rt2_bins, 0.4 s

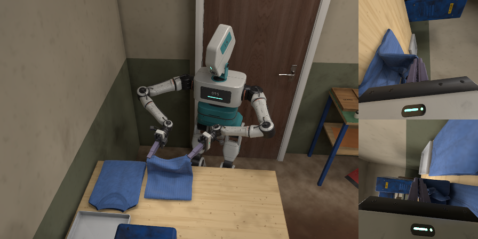R 658 -250 160, 99 -5 -15, -15 -4 -99, 4. L 585 -24 169, 92 -37 -13, 16 4 99, 3. Base. Camera 1670 354 1387, -72 -29 -63, -35 93 -3

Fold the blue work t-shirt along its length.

0 157 136 159 125 141 128 251 160 136 161 126 141 128 255 128 128 128
